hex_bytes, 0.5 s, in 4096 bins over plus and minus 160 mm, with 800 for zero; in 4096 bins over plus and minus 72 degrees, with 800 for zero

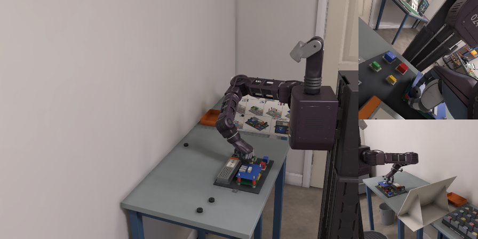R 254 927 1566, 0 100 0, 90 0 -43, 17, tips 13 19 104, 13 60 105, 5 37 53, -9 35 47, -18 35 43. Base. Camera 992, -2 41 91, 100 5 0

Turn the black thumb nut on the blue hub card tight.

82875A7F8800800800C9B80080080080080080080080583C8017EE8447FD7FB82B800800800
